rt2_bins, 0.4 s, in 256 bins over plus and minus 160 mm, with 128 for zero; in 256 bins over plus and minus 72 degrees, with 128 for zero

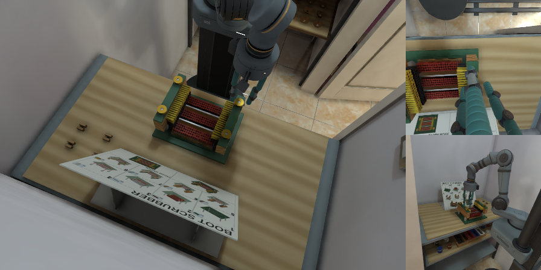R 431 191 185, 0 -1 -100, -65 76 -1, 43. Base. Camera 887 208 838, -40 -11 -91, -37 93 5

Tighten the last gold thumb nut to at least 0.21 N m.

0 100 128 167 128 128 128 117 128 128 128
